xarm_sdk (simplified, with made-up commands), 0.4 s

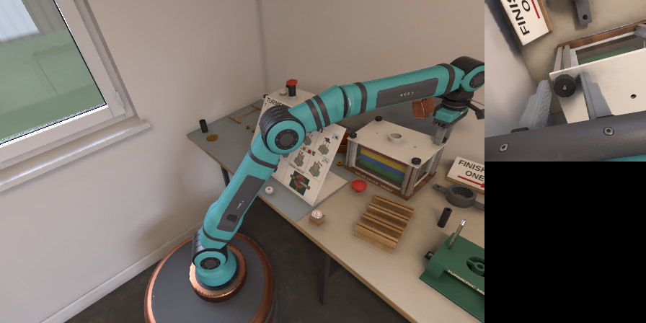R 870 -351 168, 1 1 -100, -100 -4 -1, 37. Base. Camera -32 -697 754, 33 73 -60, 85 -51 -15
arm.set_servo_cartesian([869.8, -351.3, 168.4, -179.6, 0.7, -87.7])
arm.set_gripper_position(288)
base.move(0.0, 0.0, 0.0)

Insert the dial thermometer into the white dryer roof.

arm.set_servo_cartesian([852.1, -348.0, 202.6, -179.4, 0.7, -89.2])
base.move(0.0, -0.2, 0.0)
